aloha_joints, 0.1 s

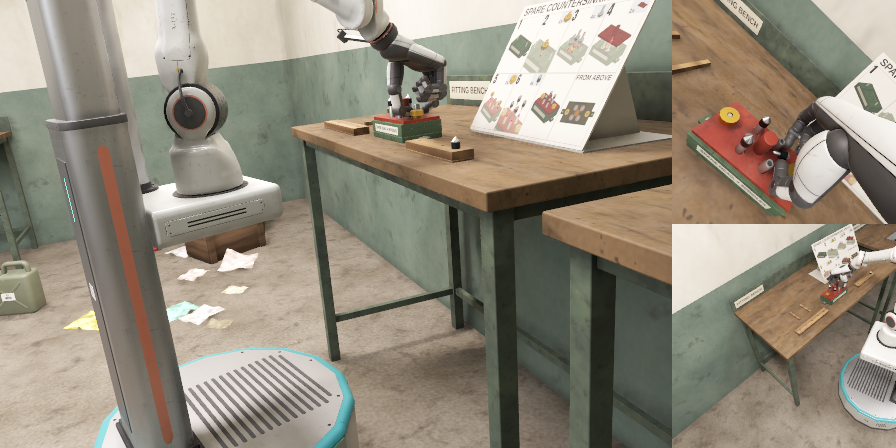R joints 35 -6 128 33 32 -69, 516 -206 911, 6 -1 -100, 99 -10 6, 12, tips 25 43 155, 25 90 157, 9 62 105, -14 57 94, -30 55 85. Torso joints 400. Base. Camera -375 -1227 1058, 50 82 -28, 83 -55 -11
[0.605, -0.102, 2.226, 0.580, 0.564, -1.206, 0.09, 0.025, 0.043, 0.155, 0.025, 0.090, 0.157, 0.009, 0.062, 0.105, -0.014, 0.057, 0.094, -0.030, 0.055, 0.085, 0.400, 0.000, 0.000, 0.000]

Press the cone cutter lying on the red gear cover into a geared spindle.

[0.606, -0.098, 2.234, 0.599, 0.553, -1.222, 0.09, 0.024, 0.043, 0.155, 0.025, 0.090, 0.157, 0.009, 0.062, 0.105, -0.014, 0.057, 0.094, -0.030, 0.056, 0.084, 0.400, 0.000, 0.000, 0.000]
